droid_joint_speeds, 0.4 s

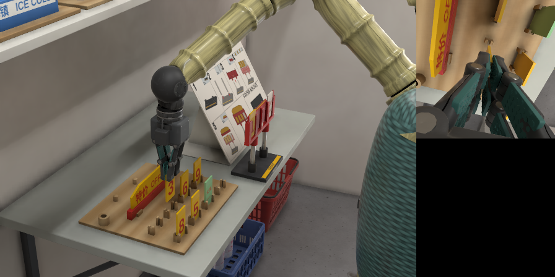R joints 133 6 56 100 -46 -62 155, 645 155 137, 0 0 -100, -100 -6 0, 3. Torso joints 500. Base. Camera -29 1239 866, 42 -79 -45, -88 -47 2

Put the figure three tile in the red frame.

[0.06, 0.06, 0.00, 0.08, 0.02, 0.00, -0.01, 1.00, 0.000, 0.000, 0.000, 0.000]
